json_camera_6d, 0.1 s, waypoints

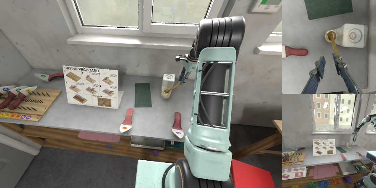R 286 -95 813, -8 61 79, -9 -79 60, 28. Base. Head 6 49. Camera 764, 0 -66 -75
{"arm": {"position": [0.286, -0.095, 0.813], "rotation": [-0.993, 0.022, -0.113, -0.086, -0.792, 0.604], "gripper": 0.028}, "base": [0.000, 0.000, 0.000], "head": [0.101, 0.852]}

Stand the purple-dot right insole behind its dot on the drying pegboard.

{"arm": {"position": [0.294, -0.030, 0.751], "rotation": [-0.916, -0.058, -0.397, -0.137, -0.885, 0.445], "gripper": 0.029}, "base": [0.000, 0.000, 0.000], "head": [0.098, 0.850]}
